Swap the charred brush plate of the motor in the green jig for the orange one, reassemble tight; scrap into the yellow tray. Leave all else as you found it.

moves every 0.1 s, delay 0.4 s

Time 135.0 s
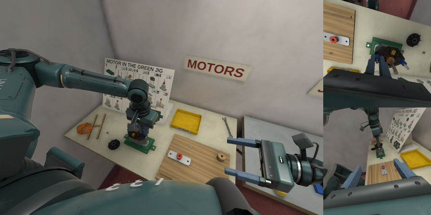C544 R554594294414531540542500591092e635561206 L488615328500600499409500541013e415542324 E524544

L514500485
L520516479e522502513
L523527474e530505515
L525531471e536513516
L526532471e538518516
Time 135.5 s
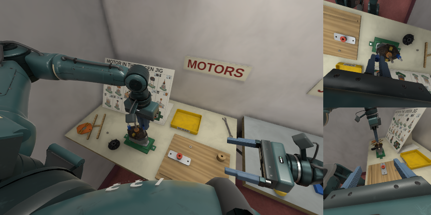C544 R555594294414531540542500591092e636561206 L490604326499600500409500541013e415538324 E524544

L526533471500501499500
L524536472
L521535476
L514532484
L507528492
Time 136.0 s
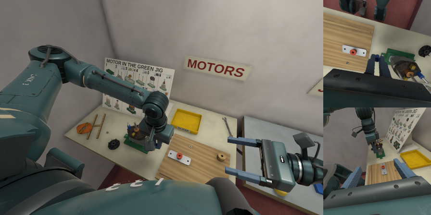C544 R555593294414531540542500591092e636561206 L503619311499600499409499541013e432542332 E524544

L502520498
L500513500
hold
L500502500
hold
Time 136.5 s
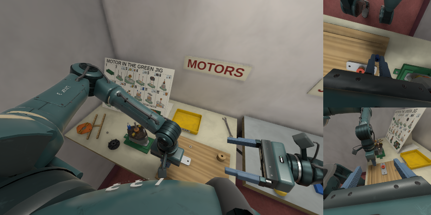C544 R554593294414531540542500591092e636561206 L511636302500600499409500542013e447555334 E524544

hold
L500501500
L500500500500500500510
hold
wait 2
L500498500
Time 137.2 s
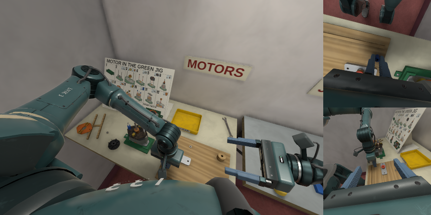C544 R555594294414531540542500591092e636561206 L511638302500600500409500542013e448557334 E524544

L500489500e501491501
L498478501e497483502
L491467508
L482460515
L474461521
L468466525
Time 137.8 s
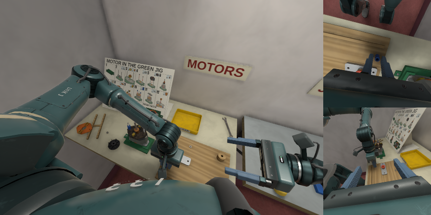C544 R554593294414531540542500591092e636560206 L511637302500600499409500542023e448555334 E524544

L466468528
L467468528
L467468528
L467472527
L465481529500499500500e467493475
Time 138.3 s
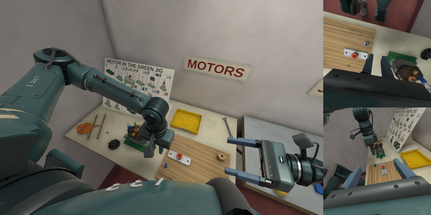C544 R554594294414531540542500591092e635561206 L500617311500600500409500542023e430543331 E524544

L464491530e471500476
L466498528e477503479
L471504524e483506484
L483512514e492507492
L493522505e499506499
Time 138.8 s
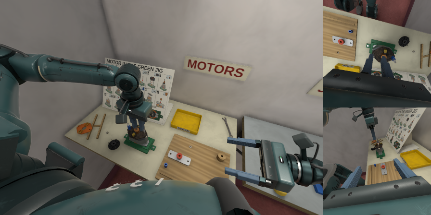C544 R554594294414531540542500591092e635561206 L482602326500600500409500541023e407537318 E524544

L499526501e503506503
L500525500e505505504
L500522500
L500519500
L500513500
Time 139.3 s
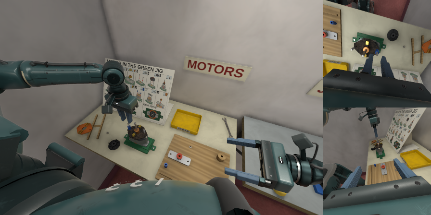C544 R555594294414531540542500591092e636561206 L469607336500600499409500541023e399540311 E524544

L500506500
hold
hold
L500500500500500500477
hold
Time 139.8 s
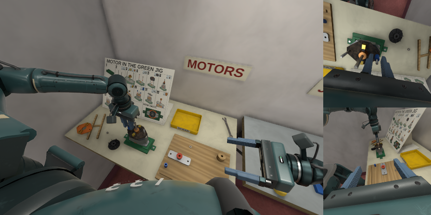C544 R554594294414531540542500591092e636561206 L469617337500600500409500541023e401542313 E524544

hold
hold
hold
hold
L500490500
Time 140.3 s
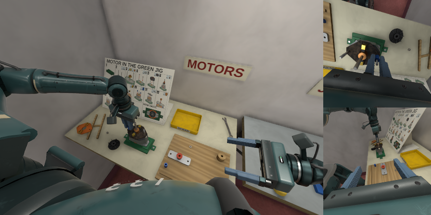C544 R555594294414531540542500591092e636561206 L469618337500600500409500541013e401542313 E524544

L500480500
L500473500
L501470500500499500500
L505471501500498501500
L512475502500497501500
L522484504500496500500
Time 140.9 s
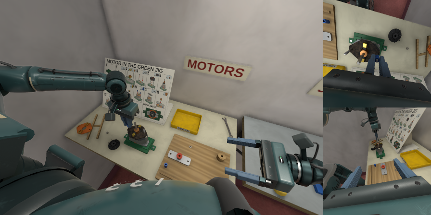C544 R554594294414531540542500591092e636561206 L469612336500600500409500541013e400542312 E524544

L530495505500496500500e526491522
L529509504500496500500e526494521
L526519504500496500500
L528530504500496499500
L534537505500495499500
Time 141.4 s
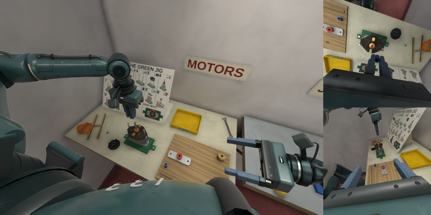C544 R554594294414531540542500591092e636561206 L476600338499600500407500536013e403538315 E524544

L537540505500494500500
L537540505501494500500
L536541505501494500500e541517515
L532542505501494499500e539519511
L522538504500495499500e528519506
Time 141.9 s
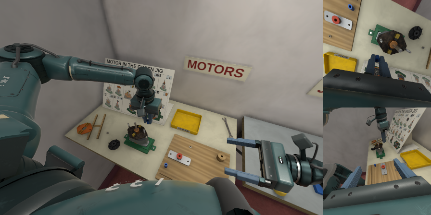C544 R554594294414531540542500591092e636561206 L493614340499600499404500528013e419540326 E524544

L511533502500496500500
L504523501
L500515500
L499507500
hold
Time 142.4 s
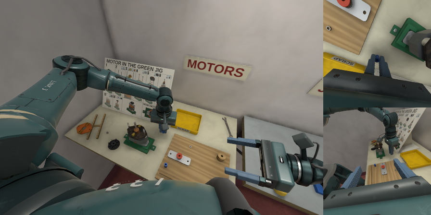C544 R554594294414531540542500591092e635561206 L509635342499600499402500518013e440549333 E524544

L499503500500500500500
hold
hold
L499501500
L499500500500500500510
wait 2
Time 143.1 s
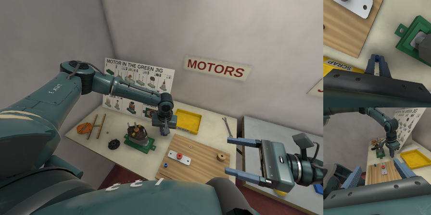C544 R555594294414531540542500591092e636561206 L510640342500600500401500517013e442553334 E524544

hold
L500498500
L500489500500499500500
L499478501500497500540
L493466501500492500540
L486458502500487500540e480477497
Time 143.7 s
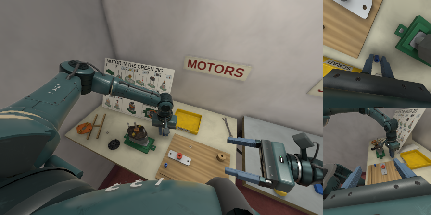C544 R554594294414531540542500591092e636561206 L510640342500600500401500517023e442553334 E524544

L477456502500484500540
L469459502500484500540
L462467503499484500532
L457475503499484501500
L455481503500484501500
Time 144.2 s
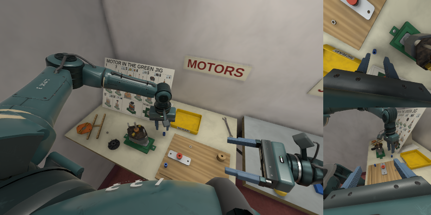C544 R555593294414531540542500591092e636560206 L506626343500600500400500505043e436546333 E524544

L454486504500485500500e461496475
L452496505500485500500e464498473
L451507504500484500500
L450513504500484501500
L449513504499484501500
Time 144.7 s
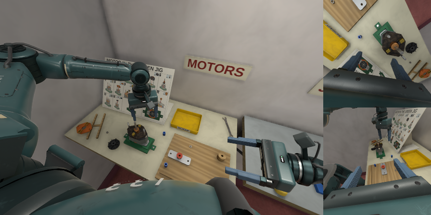C544 R555593294414531540542500591092e636560206 L485609344500600500403500475084e414539323 E524544

L449513504499484500500
L450513504500484500500
L449513504500484501500
L449513505500484501500
L449513505501484500500
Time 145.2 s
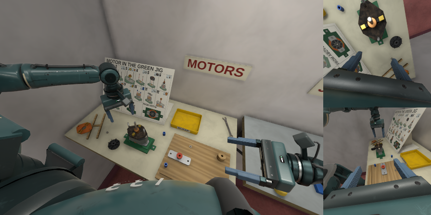C544 R555593294414531540542500591092e636560206 L458611347500600499415500447084e396542307 E524544

L449513505500483500500
L450513504500484501500
L450514504500484501500
L455517504500484500500
L463521503500485500500
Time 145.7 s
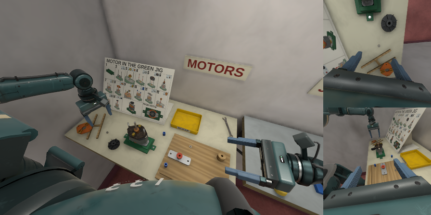C544 R555593294414531540542500591092e636560206 L430619349501600500435500424084e385544291 E524544

L477523502500488501500
L491521501500492501500
L498513501
L500504500501499500500
hold
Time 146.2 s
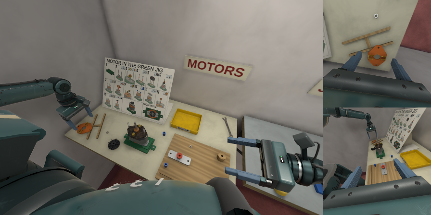C544 R555593294414531540542500591092e636560206 L405628351501600499461500408084e383545285 E524544

hold
L498505502502499499500
L496509503504498499500
L496512501504499499500
L498513500
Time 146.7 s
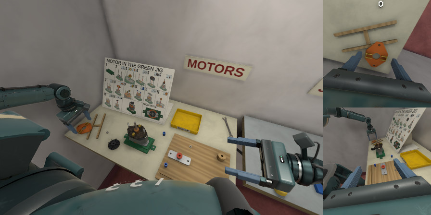C544 R555593294414531540542500591092e636560206 L403634351500600500468500405084e383545287 E524544

L499510500
L500506501
hold
hold
L500500500500500500460
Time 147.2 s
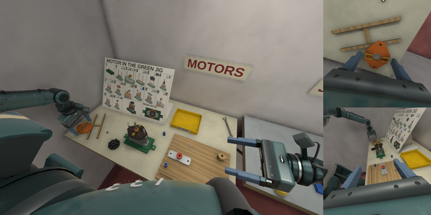C544 R555593294414531540542500591092e636560206 L401638352502600505469505405084e384545287 E524544

L500500500500500500460
L500500500500500500460
L500500500500500500460
L500500500500500500490
L500500500500500500490
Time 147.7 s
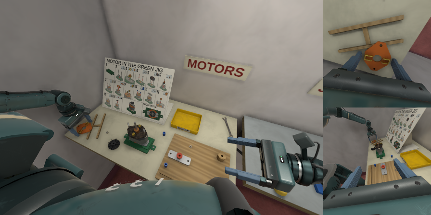C544 R554593294414531540542500591092e636560206 L401640352502600505469505405083e384545288 E524544

L500499500500500500490
L500492500
L501484500500499500500
L507478500497496502500
L515478500495493503500
L531485502497491503500
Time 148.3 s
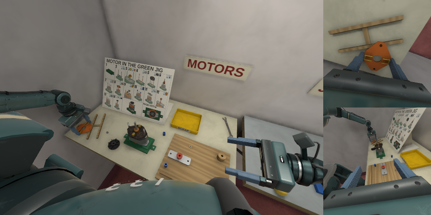C544 R554593294414531540542500591092e636560206 L401640352502600505469505405071e384545288 E524544

L544496503499491503500
L551502503500491503500
L553503504500490503500e516499532
L554503504500490503500e521497536
L553504504500490502500e525499537
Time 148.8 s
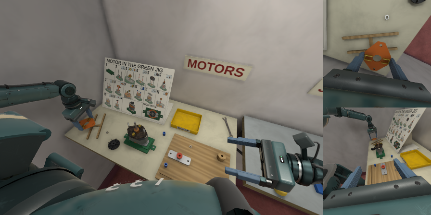C544 R555593294414531540542500591092e636560206 L411630353498600500480500402071e384545288 E524544

L550506503500490502500e527499535
L544508503500490502500e528502531
L531516502501491502500
L516523501500493502500
L506520501500496501500
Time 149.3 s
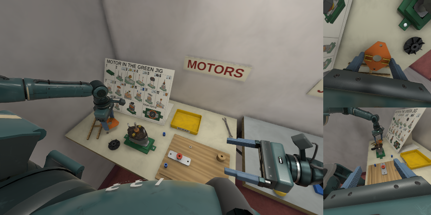C544 R554594294414531540542500591092e635561206 L440633355492600499498499400071e394545305 E524544

L502513500
L500507500
hold
hold
R492503505 L500502500
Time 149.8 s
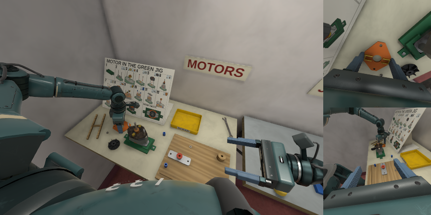C544 R554594294414531540542500591092e636561206 L452641355489599498510500401071e406547317 E524544

R483506510 L500500500499500500512
R472510516
R463513520 L499498500499501500500
R458515522 L499490501499505499500
R458515522 L501479500500511499460
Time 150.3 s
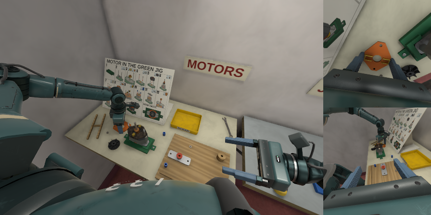C544 R552595295414531540542500591092e635561208 L452641356489599499511501401071e406548318 E524544

R457515522 L504466496500525498460
R457515521 L508456492499538498460
R458515521 L514456485499543498460
R458515522 L520460477499544498460
R458515523 L524461474498545498464e495489493
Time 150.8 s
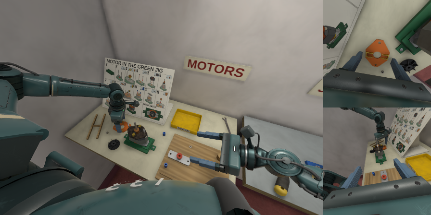C544 R531602306414531540542500591092e631570228 L452635355490600500498500400077e404546316 E524544

R458515522 L525462473498545498500e498487497
R458516522 L526464470497546498500
R458516522 L526468468497546499500
R457516521 L526479469497544499500
R459515520 L524494471497541499500
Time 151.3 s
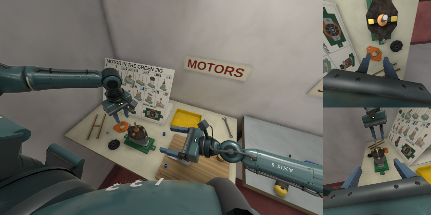C544 R508610318413531540542500591092e618572254 L462612345496600505426500433032e398541310 E524544

R466513517 L517514480497539500500
R474510513 L508529490498536500500
R481508510 L502531496498525500500e506505506
R485506508500501500460 L501525499499514500500
R492504504500500500460 L500514500500506500500
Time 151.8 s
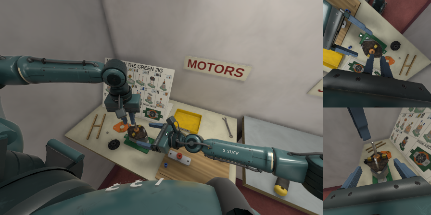C544 R484618329413531540542500591092e596576271 L475601329500600502400500509019e401537313 E524544

R498502501499500500460
R500500500500500500460
R500499500500500500490
R500500500500500500490
R500500500500500500490
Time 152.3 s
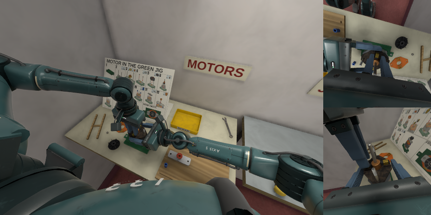C544 R476621333414531540542500591072e585582273 L476614327499600500409499541019e404540316 E524544

R500501500
R500501500
hold
hold
L500505500
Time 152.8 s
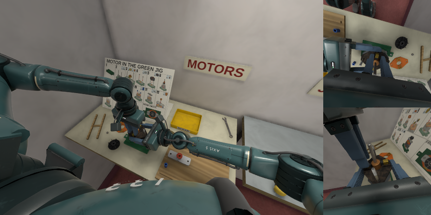C544 R476621333414531540542500591071e585581274 L476614327499600500409499541019e404540316 E524544

L501510500
L501509501
L500506501
hold
hold
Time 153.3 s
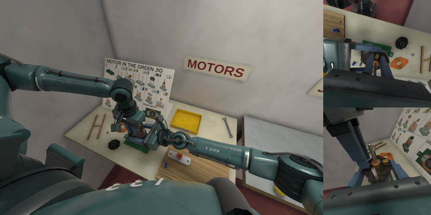C544 R476621333414531540542500591071e585582273 L476615327499600500409499541019e404540316 E524544

L500500500500501500481
hold
hold
hold
L500499500
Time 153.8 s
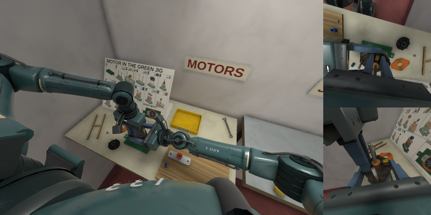C544 R476621333414531540542500591071e585582273 L476618327499600500409499541019e405541317 E524544

L500493500
L500485500
L500477500
L500472500
L500467500
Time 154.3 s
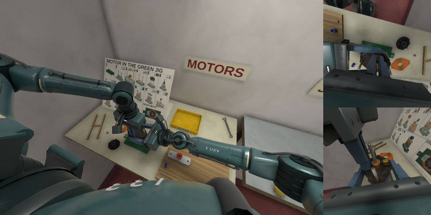C544 R476621333414531540542500591071e585582273 L476617327499600500409499542009e405541317 E524544

L499466501500499500500
L495478505500496500500
L489494511499493500500
L481508518499488500500
L475518523500484500500
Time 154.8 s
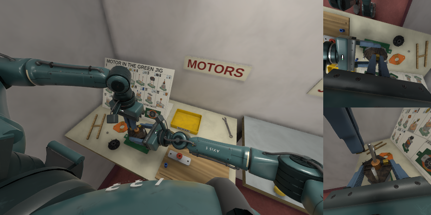C544 R476621333414531540542500591071e585582273 L476605327500600500409500542009e403538315 E524544

L473526526501482500500e489506488
L473532526501483500500
L474538525500484501500
L475543523500484501500
L479545520501486500500
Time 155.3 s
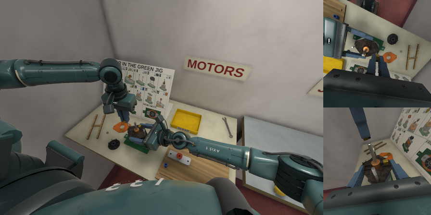C544 R476621333414531540542500591071e585582273 L467604336500600499402500522009e398539310 E524544

L483545515501489500500
L490538509501494500500
L496528504
L499514501500500500500
hold
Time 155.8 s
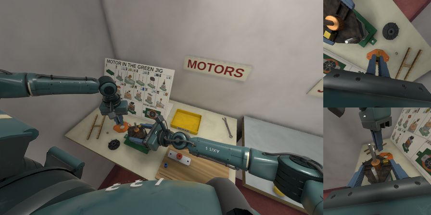C544 R476622333414531540542500591071e585582273 L455624347500600499400500495009e396543308 E524544

hold
hold
hold
L501501500
L501503501500499500500e502497503
L500504501
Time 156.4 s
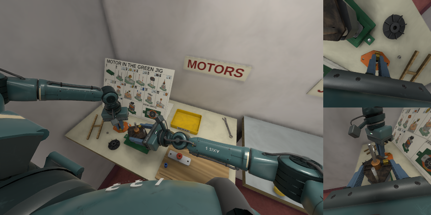C544 R476622333414531540542500591071e585582273 L452637350500600500401500490009e399546311 E524544

L500504501
L500507500
L500509500
L500511500
L500513499
hold
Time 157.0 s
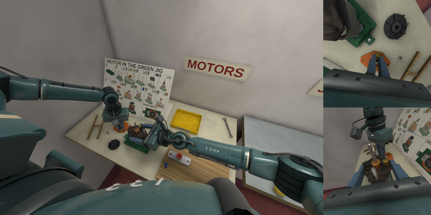C544 R476622333414531540542500591071e585582273 L452638350500600500401500489009e400546312 E524544

hold
L499507499
L500502499
L500500499
hold
